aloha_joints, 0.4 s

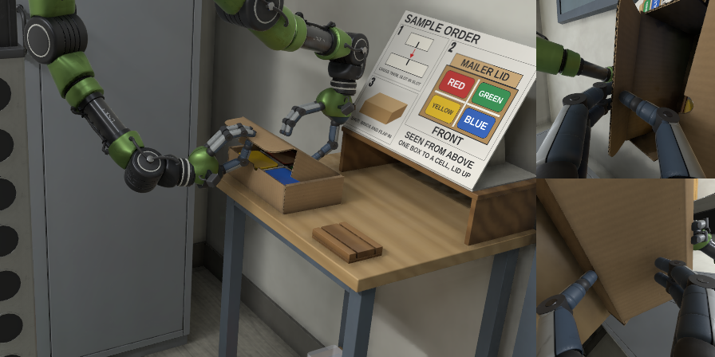R joints -15 44 30 -6 -82 -154, 559 -82 97, -71 1 -70, -68 23 69, 80, tips 0 -49 145, 12 48 147, -12 48 147. L joints -65 -1 55 -106 -58 122, 421 -86 127, 82 -22 53, 54 -1 -84, 0, tips 0 -1 141, 12 -15 147, -12 -13 146. Torso joints 735. Base. Camera -434 -1483 706, 50 78 -38, 85 -52 7
[-1.141, -0.021, 0.958, -1.846, -1.008, 2.131, 0.00, 0.000, -0.001, 0.141, 0.012, -0.015, 0.147, -0.012, -0.013, 0.146, -0.255, 0.768, 0.528, -0.113, -1.433, -2.690, 0.63, 0.000, -0.049, 0.145, 0.012, 0.048, 0.147, -0.012, 0.048, 0.147, 0.735, 0.000, 0.000, 0.000]

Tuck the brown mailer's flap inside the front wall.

[-1.110, -0.010, 0.949, -1.882, -0.994, 2.143, 0.00, 0.000, -0.015, 0.133, 0.012, 0.014, 0.131, -0.012, 0.011, 0.134, -0.256, 0.776, 0.505, -0.109, -1.440, -2.688, 0.51, 0.000, -0.033, 0.145, 0.012, 0.048, 0.146, -0.012, 0.048, 0.146, 0.735, 0.000, 0.000, 0.000]
